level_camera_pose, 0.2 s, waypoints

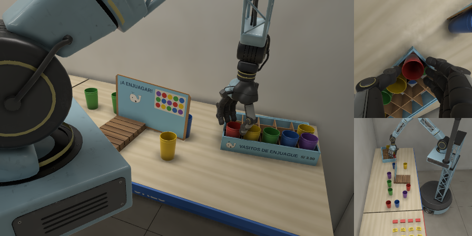R 241 483 849, -3 100 3, -50 -4 87, 61, tips 0 -42 175, 30 40 178, 0 42 178, -30 40 178. Base. Camera 584, 3 49 87, 100 -5 0
R560621462497600503450496587061t500500500i500500500m500500500r500500500 B500500500

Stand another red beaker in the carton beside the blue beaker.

R557615464497600502450496587062t500499500i500501500
